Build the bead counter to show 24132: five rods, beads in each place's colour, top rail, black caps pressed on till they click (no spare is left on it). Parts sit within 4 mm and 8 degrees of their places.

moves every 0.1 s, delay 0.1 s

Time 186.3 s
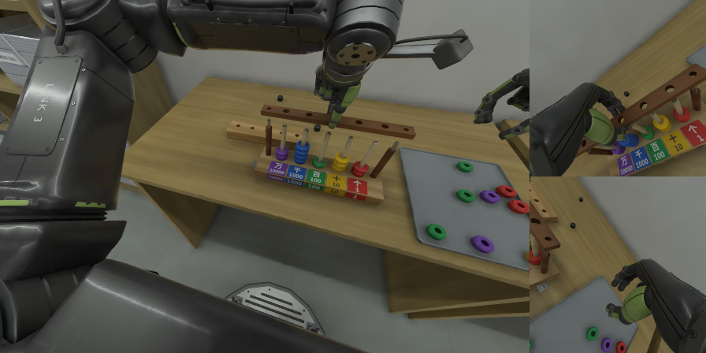C552 R610549327500600503486497599032t515524624i524570625m506570625r490540566l478539559e629540239 L535553339503600509471509405023t515473625i524435626m507435626r490458556l478458551e450510323

hold
hold
hold
L498499499
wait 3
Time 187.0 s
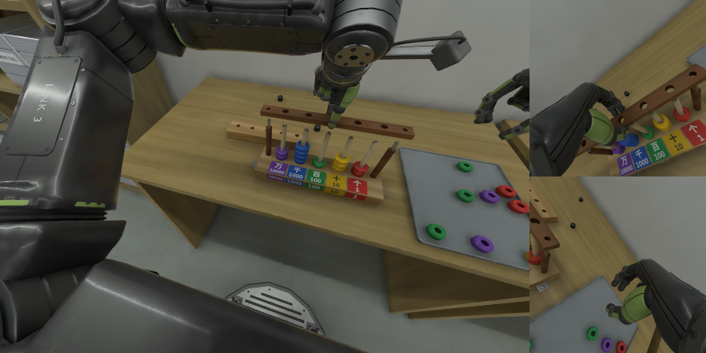C552 R610549327500600503486497599032t515524624i524570625m506570625r490540566l478539559e629540239 L535553339503600509471509405023t515473625i524435626m507435626r490458556l478458551e450510324

L499504500
L499510500500501500500
L499512500
L499511500499501500500
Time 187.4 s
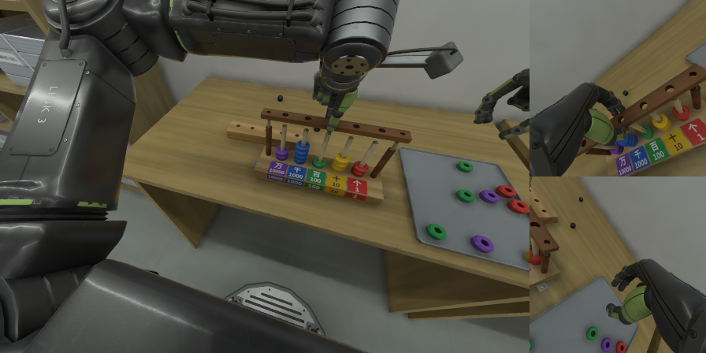C552 R610549327500600503486497599032t515524624i524570625m506570625r490540566l478539559e629540239 L535556339503600509470509405023t515473625i524435626m507435626r490458556l478458551e450512324

L499506499
L499501499
hold
hold
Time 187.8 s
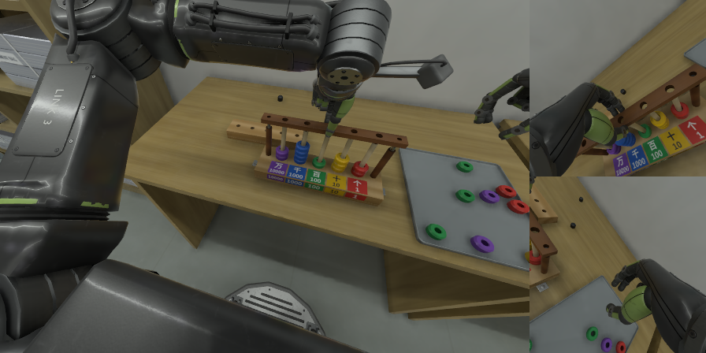C552 R610549327500600503486497599032t515524624i524570625m506570625r490540566l478539559e629540239 L535559339503600508470508405023t515473625i524435626m507435626r490458556l478458551e450513325

hold
L499503499
L499508499e502500500
L498510499
L498508499t500489497i500505498m499506497
